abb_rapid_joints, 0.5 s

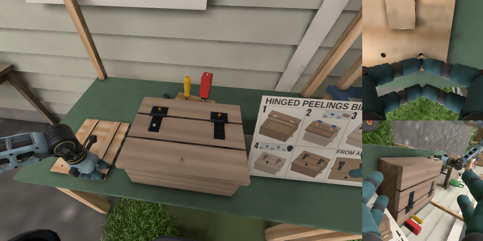R joints 115 111 -95 122 148 -96 -78, 273 -289 320, -8 82 -57, -20 54 82, 99, tips 19 -58 131, 19 58 131, -19 58 131, -19 -58 131. L joints 80 92 -109 128 -108 67 -50, 317 352 12, 0 -1 -100, 0 -100 1, 0, tips 19 7 110, 19 -9 110, -19 -7 109, -19 6 109. Torso joints 676. Base. Head 8 49. Camera 129 11 581, 65 9 -76, 14 -99 0
T_ROB_R: MoveAbsJ [115.3,111.1,-95.4,122.3,147.8,-96.4,-77.9], vmax, fine, tool0;
T_ROB_R: g_MoveTo 99.1;
T_ROB_R: Set_thumb [18.9,-57.7,130.7];
T_ROB_R: Set_index [18.6,57.6,131.1];
T_ROB_R: Set_middle [-18.6,57.7,131.3];
T_ROB_R: Set_ring [-18.6,-58.0,131.1];
T_ROB_L: MoveAbsJ [79.5,91.7,-108.9,127.9,-108.4,66.7,-50.3], vmax, fine, tool0;
T_ROB_L: g_MoveTo 0.3;
T_ROB_L: Set_thumb [18.6,7.3,109.7];
T_ROB_L: Set_index [18.6,-9.3,110.3];
T_ROB_L: Set_middle [-18.6,-6.8,109.2];
T_ROB_L: Set_ring [-18.6,6.4,109.3];
Set_torso [676.0];
Set_base [0.0,0.0,0.0];
Set_head [7.9,49.0];

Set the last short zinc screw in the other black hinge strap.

T_ROB_R: g_MoveTo 99.8;
T_ROB_R: Set_thumb [18.9,-57.8,130.6];
T_ROB_R: Set_index [18.6,57.0,131.3];
T_ROB_R: Set_middle [-18.6,57.4,131.1];
T_ROB_R: Set_ring [-18.6,-59.0,131.0];
T_ROB_L: MoveAbsJ [89.8,87.2,-94.1,128.8,-92.3,86.4,-48.4], vmax, fine, tool0;
T_ROB_L: g_MoveTo 0.0;
T_ROB_L: Set_thumb [18.5,5.3,108.4];
T_ROB_L: Set_index [18.6,-4.5,107.5];
T_ROB_L: Set_middle [-18.6,-5.4,108.1];
T_ROB_L: Set_ring [-18.6,5.5,108.3];
Set_base [0.0,0.1,0.0];
